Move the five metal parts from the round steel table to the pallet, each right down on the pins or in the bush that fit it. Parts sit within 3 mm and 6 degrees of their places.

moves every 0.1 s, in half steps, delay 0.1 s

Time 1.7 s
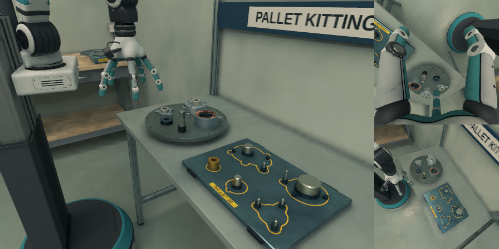C526 R459555432500600500464500593158t500410647i585472647m553573647r447573647l415472647e383441477

hold
B501497500
B504490500
R501500498 B508480500
B512470500
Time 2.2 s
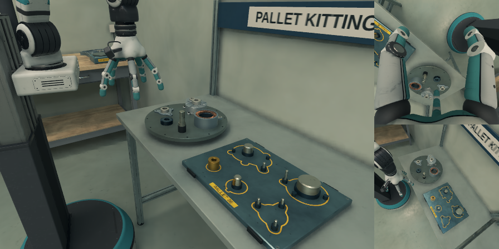C526 R460554431501600500464500593158t500410647i585472647m553573647r447573647l415472647e385441476

R504502493 B515462500
B518454500
B521448500
B523443500
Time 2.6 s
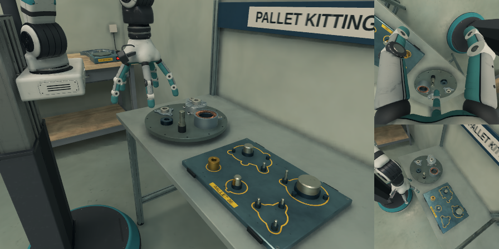C526 R474555416500600500464500593158t500410647i585472647m553573647r447573647l415472647e397441463

B524440500
B525438500
B525439500
B524441500
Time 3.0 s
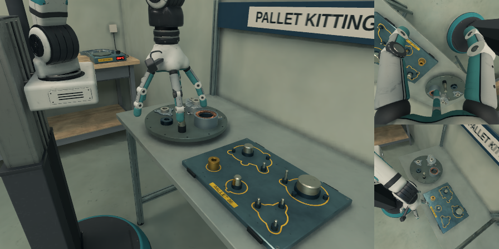C526 R494555395500600500464500593158t500410647i585472647m553573647r447573647l415472647e416441443

B522444501
B520449501
B517456500
B514464500
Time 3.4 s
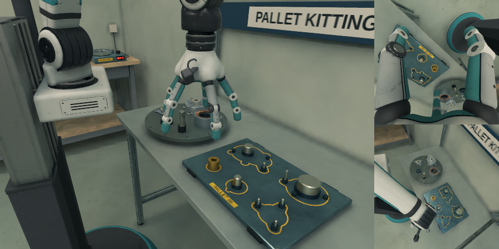C526 R511555376500600500464500593158t500410647i585472647m553573647r447573647l415472647e434441423

B511472500
B508482500
B504492500
hold
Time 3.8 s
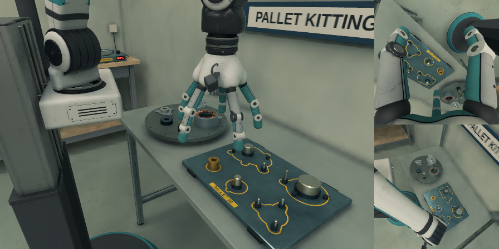C526 R519555368500600500464500593158t500410647i585472647m553573647r447573647l415472647e443440414

hold
hold
hold
hold
